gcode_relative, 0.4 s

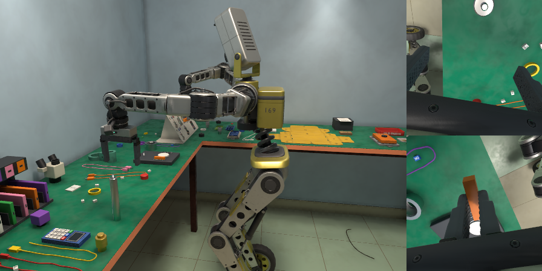R 389 -238 198, 0 0 -100, -96 26 0, 13. L 429 477 194, 1 -5 -100, 99 -10 2, 110. Base. Camera -48 1373 540, 20 -94 -26, -98 -20 -1

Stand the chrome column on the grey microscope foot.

T1 G91 G1 X0.0 Y0.0 Z0.0 A0.0 B0.0 C0.0 S0.0
T2 G91 G1 X-6.0 Y76.6 Z17.8 A2.5 B1.0 C-3.5 S110.0
